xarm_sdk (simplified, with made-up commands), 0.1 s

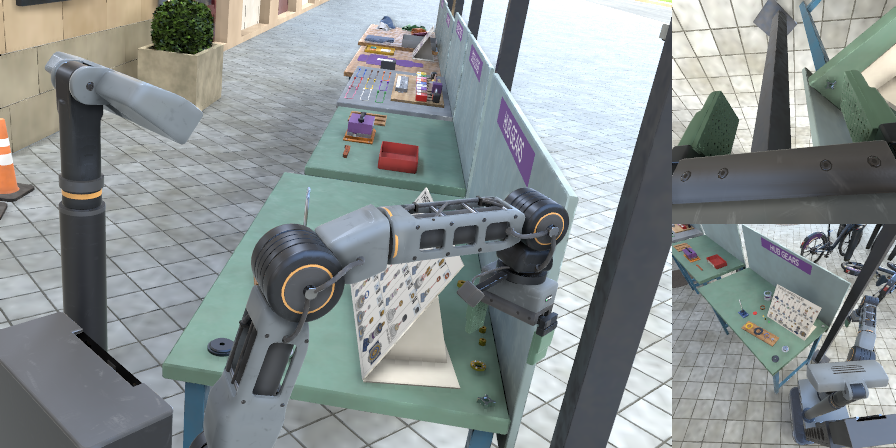R 416 -173 1115, 0 0 -100, 0 100 0, 94. Base. Camera -426 -556 1617, 70 61 -37, 69 -72 11
arm.set_servo_cartesian([415.7, -172.9, 1114.6, -180.0, 0.0, -180.0])
arm.set_gripper_position(850)
base.move(0.0, 0.0, 0.0)

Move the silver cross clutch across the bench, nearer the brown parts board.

pass
